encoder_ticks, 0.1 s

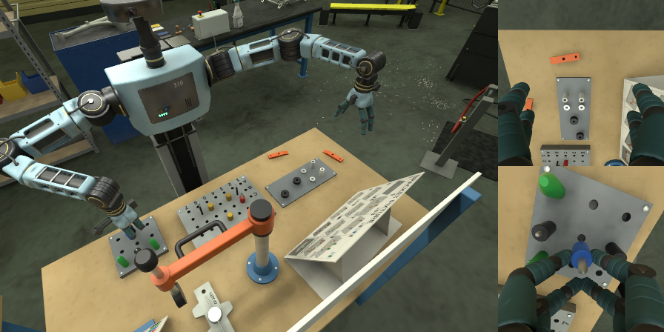R joints 55 84 -72 129 -104 79 26, 353 -311 90, 1 0 -100, -94 -34 -1, 15, tips 19 -15 130, 19 16 130, -19 6 128, -19 -5 128. L joints 121 64 -125 59 -75 91 -10, 496 550 251, 0 0 -100, 100 0 0, 112, tips 19 66 131, 19 -66 131, -19 -66 131, -19 66 131. Torso joints 762. Base. Camera 939 -170 862, -58 33 -74, 54 84 -5
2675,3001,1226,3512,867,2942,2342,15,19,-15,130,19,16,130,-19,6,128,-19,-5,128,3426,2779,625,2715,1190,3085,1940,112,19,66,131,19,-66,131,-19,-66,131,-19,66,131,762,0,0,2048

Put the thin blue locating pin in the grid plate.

2728,2949,1276,3524,925,3041,2403,1,19,3,122,19,-14,113,-19,-17,114,-19,18,113,3424,2777,625,2712,1191,3084,1938,112,19,66,131,19,-66,131,-19,-66,131,-19,66,131,762,0,0,2048
